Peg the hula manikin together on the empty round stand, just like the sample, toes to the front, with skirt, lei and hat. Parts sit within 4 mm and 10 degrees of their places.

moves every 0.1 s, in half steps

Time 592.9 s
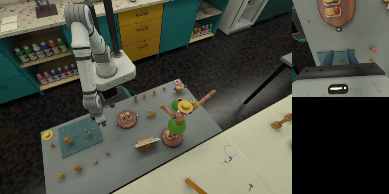C555 R433711349501600500546499411044e429581409

R398482448
R402482450500498503500
R416486457
R436490466
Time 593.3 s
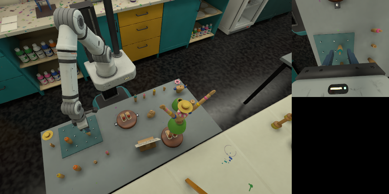C555 R415707340500600500546500411044e420583405

R465494481
R488498494
hold
R500500500500500500500
hold
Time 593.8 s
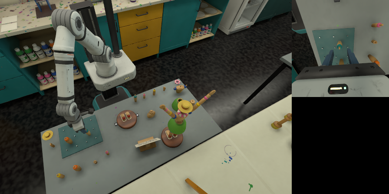C555 R410707337500600500547500411044e418584404

R501504502
R500520503
R497538505499500498500
R497548505
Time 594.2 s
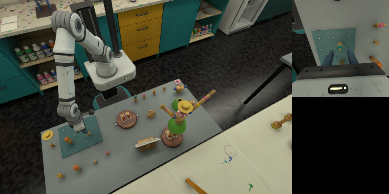C555 R410711338501600500547500412044e417585402

R500552503
R501552502
R500550500
R500542500
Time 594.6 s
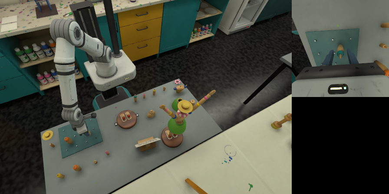C555 R410722338501600500547499411044e417591395

R500534500
R500520500
hold
hold
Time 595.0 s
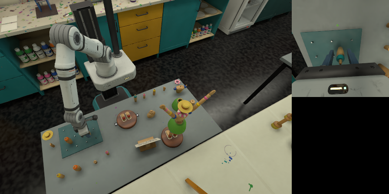C555 R410727338501600500547499411044e416593392

hold
R500500500500500500460
R500500500500500500460
R500500500500500500460
R500500500500500500463
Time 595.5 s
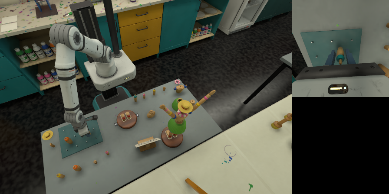C555 R410727338501600500547499411028e416593392

hold
hold
hold
hold
R504480502
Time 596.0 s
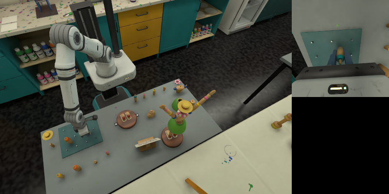C555 R410727338501600500547499411022e416593392

R512464506
R539462520
R570472534
R593476544501500502500
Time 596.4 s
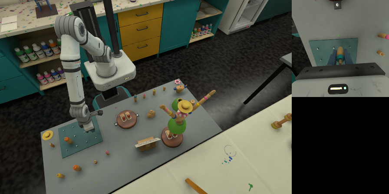C555 R418720342501600499547499411022e421588399

R603476551
R606474554
R606472554
R605470553
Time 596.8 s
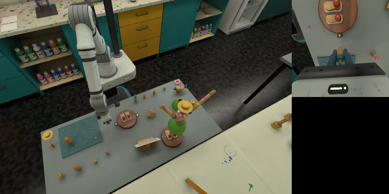C555 R441715353500600499547500412022e433581409

R602470552
R589474545
R567480534
R536490517
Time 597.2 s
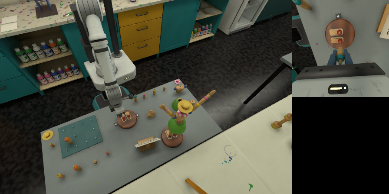C555 R461709364500600499547500412022e440578418

R512496506
hold
hold
hold
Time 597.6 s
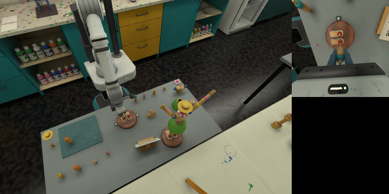C555 R462709364500600500546500411022e440578418

R511506504
R519510508498500501500
R516512508
R508512504
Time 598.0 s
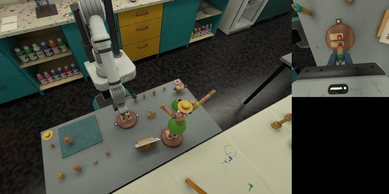C555 R465711365500600499546499411022e442578418

R502514499
R500514500
R498514501
R498514501
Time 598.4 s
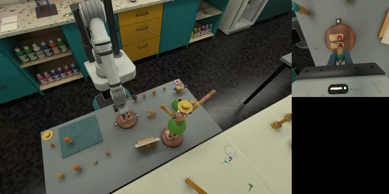C555 R465714365500600499546499411022e443580415

R500512500
R500510500
hold
hold
R500502500500500500522
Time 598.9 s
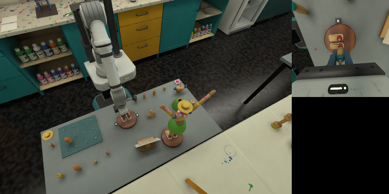C555 R465716365500600499546499411022e444580414

hold
hold
R500500500
hold
